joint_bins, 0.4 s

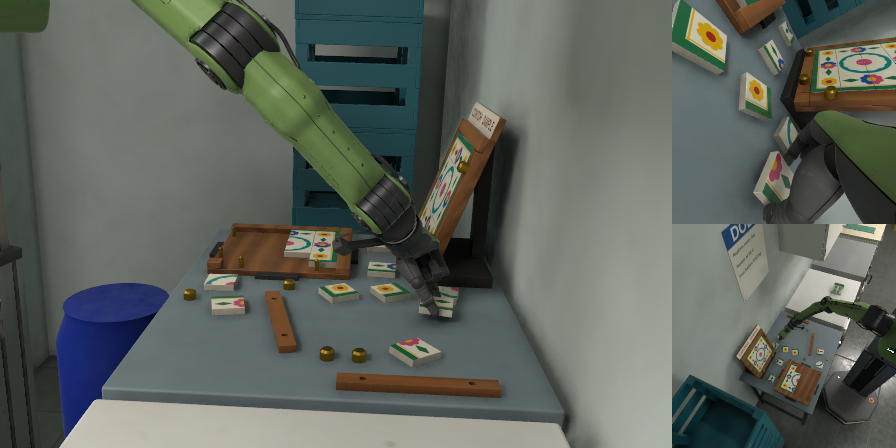R joints -34 56 47 19 32, 185 -703 870, 3 -48 -88, 100 8 -1, 29, tips 15 16 124, 15 77 126, 6 44 67, -10 40 59. Torso joints 883. Base. Camera -840 -835 1283, 92 27 -27, 29 -96 3

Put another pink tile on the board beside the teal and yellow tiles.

104 148 164 110 153 40 128 128 128 128 128 128 128 128 125 128 129 126 128 128 128 128
